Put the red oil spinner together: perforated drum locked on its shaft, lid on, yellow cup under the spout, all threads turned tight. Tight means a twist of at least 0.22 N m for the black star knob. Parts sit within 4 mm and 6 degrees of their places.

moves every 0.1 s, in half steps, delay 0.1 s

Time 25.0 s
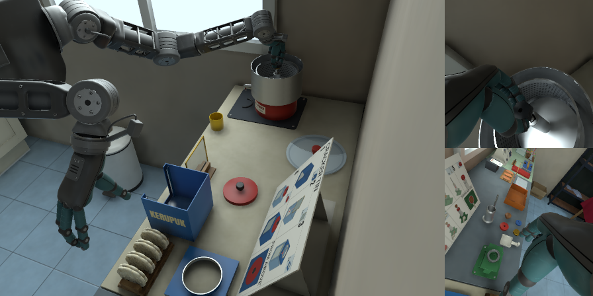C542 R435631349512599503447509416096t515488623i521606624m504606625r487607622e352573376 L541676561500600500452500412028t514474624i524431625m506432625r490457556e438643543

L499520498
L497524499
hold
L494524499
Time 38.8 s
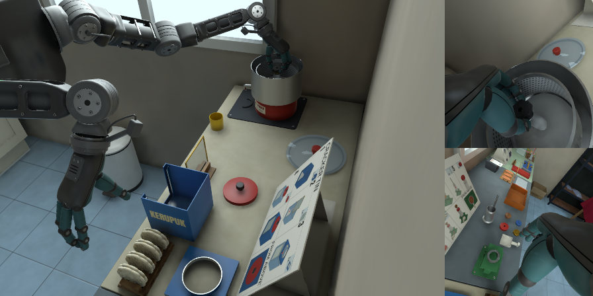C542 R435631349512599503447509416096t515488623i521606624m504606625r487607622e352573376 L541680561501600500418501558029t516476624i524431626m506432625r489456555e439636550

L500500500501494502500t499493499i499505499m500503499
L500500500501486502500t500498500i500501500m500501500
L499500503499454503500t500501500i500498500m500498500
L499500503498420501500t500503500i500496500m500497500
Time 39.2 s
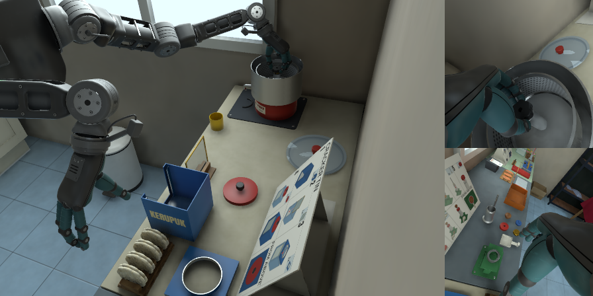C542 R435631349512599503447509416096t515488623i521606624m504606625r487607622e352573376 L542680561500600501414500551031t516477625i524430626m506431626r489456555e437637550

L497502499500404500500t500506500i500493500m500493500r500501501
L497502499500402500500t500504500m500494500r500502505
L499498498499400498500i500498500
L501498497499400498500t499500500m500499500r501501505
